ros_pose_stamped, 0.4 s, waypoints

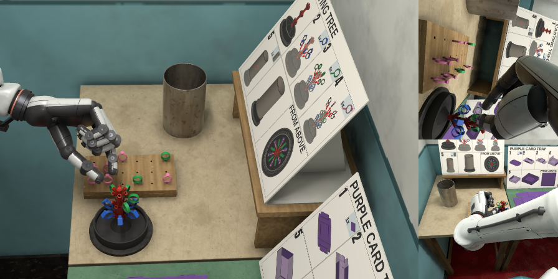R 554 -16 126, 7 -87 -48, 100 4 9, 1, tips 21 50 177, 22 82 178, 9 62 106, -14 57 94, -31 55 85. Base. Camera 134 -906 1157, 44 57 -69, 83 -56 6
pose: {position: {x: 0.5537, y: -0.0165, z: 0.1257}, orientation: {x: 0.613, y: 0.604, z: -0.327, w: 0.391}}
gripper: {position: 0.0008}
thumb: {thumb_x: 0.0213, thumb_y: 0.0502, thumb_z: 0.1769}
index: {index_x: 0.0224, index_y: 0.0822, index_z: 0.1781}
middle: {middle_x: 0.0088, middle_y: 0.0623, middle_z: 0.1055}
ring: {ring_x: -0.0137, ring_y: 0.0571, ring_z: 0.0939}
little: {little_x: -0.0305, little_y: 0.0552, little_z: 0.0848}
base: {forward: 0.0000, left: 0.0000, turn_left: 0.000}

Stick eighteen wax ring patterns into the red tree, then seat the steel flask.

pose: {position: {x: 0.5748, y: 0.0006, z: 0.1508}, orientation: {x: 0.660, y: 0.689, z: -0.208, w: 0.216}}
gripper: {position: 0.0009}
thumb: {thumb_x: 0.0215, thumb_y: 0.0501, thumb_z: 0.1768}
index: {index_x: 0.0221, index_y: 0.0821, index_z: 0.1781}
middle: {middle_x: 0.0088, middle_y: 0.0622, middle_z: 0.1056}
ring: {ring_x: -0.0138, ring_y: 0.0575, ring_z: 0.0931}
little: {little_x: -0.0303, little_y: 0.0551, little_z: 0.0848}
base: {forward: -0.0002, left: -0.0001, turn_left: 0.000}
